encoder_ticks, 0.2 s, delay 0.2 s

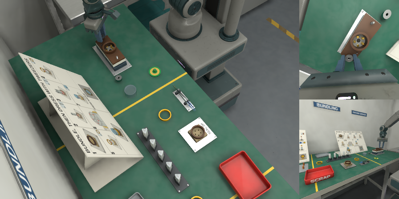R joints 2 5 -7 121 0 54 -136, 433 -57 73, 0 -1 -100, 80 60 0, 24. Torso joints 346. Camera 697 758 980, -25 -44 -86, -83 56 -5
2066,2108,1966,3421,2052,2663,499,24,346

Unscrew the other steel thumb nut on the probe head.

2088,2107,1990,3423,2050,2659,155,19,346
